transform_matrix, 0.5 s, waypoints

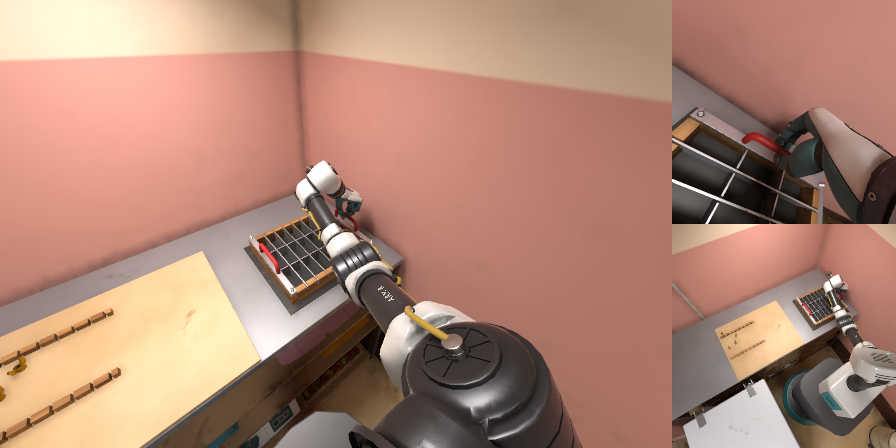R 522 -597 101, -1 -1 -100, -12 -99 1, 7, tips 15 35 124, 24 57 126, 7 57 126, -10 43 56, -22 42 51. Base. Head -45 38. Camera 67 -66 630, 53 -56 -64, -71 -70 2
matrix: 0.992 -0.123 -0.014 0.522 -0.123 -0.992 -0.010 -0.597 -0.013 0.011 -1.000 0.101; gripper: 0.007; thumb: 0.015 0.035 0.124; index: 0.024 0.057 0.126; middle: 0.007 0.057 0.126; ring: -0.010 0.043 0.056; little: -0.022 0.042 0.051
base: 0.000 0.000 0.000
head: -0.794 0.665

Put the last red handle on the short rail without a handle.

matrix: 0.992 -0.123 -0.015 0.522 -0.123 -0.992 -0.009 -0.597 -0.014 0.011 -1.000 0.104; gripper: 0.000; thumb: 0.017 0.052 0.118; index: 0.021 0.047 0.122; middle: 0.006 0.048 0.122
